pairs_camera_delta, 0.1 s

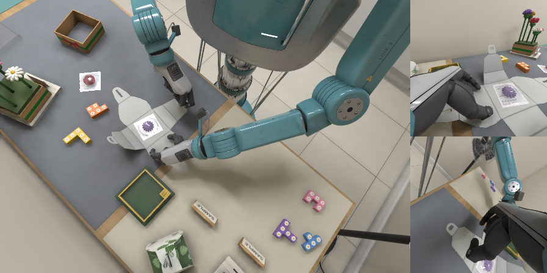R -83 -115 713, -17 40 90, 66 72 -20, 23, tips 16 20 106, 16 74 108, 7 43 74. L -131 25 710, -51 -23 83, 73 -62 28, 33, tips 17 -14 124, 16 -79 125, 6 -44 73. Base. Camera 705, 9 -32 -94

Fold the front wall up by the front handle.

R: position x=+18 y=-8 z=+31 rotation rx=+4.5 ry=+4.6 rz=-1.1 grip=+1 thumb thumb_x=+1 thumb_y=+0 thumb_z=+0 index index_x=+0 index_y=+0 index_z=+0 middle middle_x=+0 middle_y=+0 middle_z=+0 | L: position x=+1 y=+1 z=+5 rotation rx=+0.0 ry=+0.4 rz=-0.2 grip=+3 thumb thumb_x=-2 thumb_y=+2 thumb_z=+0 index index_x=+0 index_y=-2 index_z=+0 middle middle_x=+0 middle_y=+0 middle_z=-1 | base forward=+0 left=+0 turn_left=+0.0
